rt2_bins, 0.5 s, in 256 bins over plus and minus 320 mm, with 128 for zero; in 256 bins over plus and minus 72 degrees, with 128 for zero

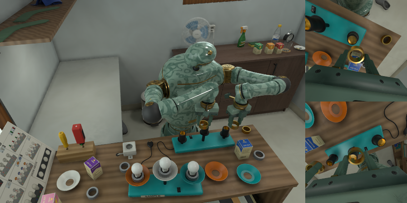R 387 -79 185, 0 -1 -100, -39 -92 1, 47. L 431 87 163, 0 0 -100, 4 100 0, 48. Base. Camera 1048 -583 949, -75 26 -61, 35 94 -3

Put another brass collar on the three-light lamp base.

0 123 136 117 128 128 128 158 128 128 128 128 128 128 158 128 128 128
